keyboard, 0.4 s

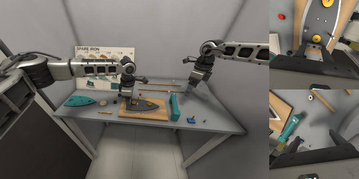R 308 299 386, -1 100 0, 72 0 70, 99. L -32 365 357, 0 100 0, -9 0 -100, 50. Base. Camera 412, 0 61 79, 100 0 0

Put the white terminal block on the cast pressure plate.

L> f2 z15
